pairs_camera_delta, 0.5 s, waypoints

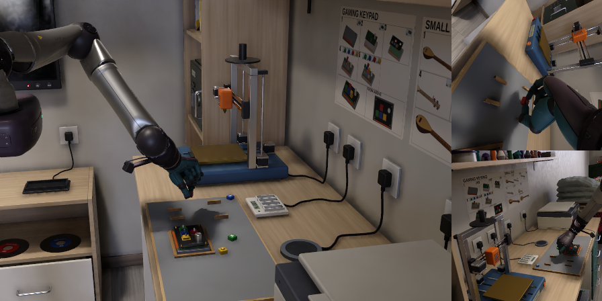R -91 125 1506, 46 86 24, 9 -31 95, 5, tips 18 32 106, 18 60 108, 6 44 65, -10 40 58, -21 41 53. Base. Camera 1441, 0 -95 -31

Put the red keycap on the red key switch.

position x=+7 y=+24 z=-77 rotation rx=-0.2 ry=+36.5 rz=+12.0 grip=-5 thumb thumb_x=+0 thumb_y=+5 thumb_z=-2 index index_x=+1 index_y=-6 index_z=-3 middle middle_x=+0 middle_y=+1 middle_z=-2 ring ring_x=+0 ring_y=+2 ring_z=-2 little little_x=+0 little_y=+1 little_z=-1 | base forward=+0 left=+0 turn_left=+0.0
